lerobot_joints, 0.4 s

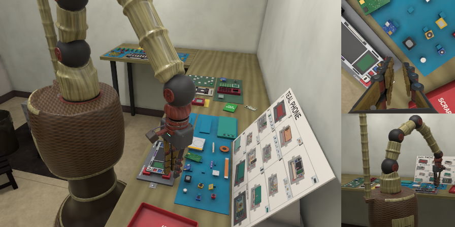R joints 72 18 35 88 0 42 -82, 203 -533 58, -1 4 -100, 16 -99 -4, 18. Torso joints 209. Camera -65 -991 577, 42 75 -51, 88 -48 2
{"j1.pos": 72.2, "j2.pos": 18.4, "j3.pos": 34.6, "j4.pos": 87.6, "j5.pos": 0.3, "j6.pos": 41.6, "j7.pos": -81.6, "grip.pos": 14, "t1.pos": 209.4}

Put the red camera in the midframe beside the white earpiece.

{"j1.pos": 70.4, "j2.pos": 26.7, "j3.pos": 30.9, "j4.pos": 77.7, "j5.pos": 1.2, "j6.pos": 45.3, "j7.pos": -52.6, "grip.pos": 14, "t1.pos": 209.4}
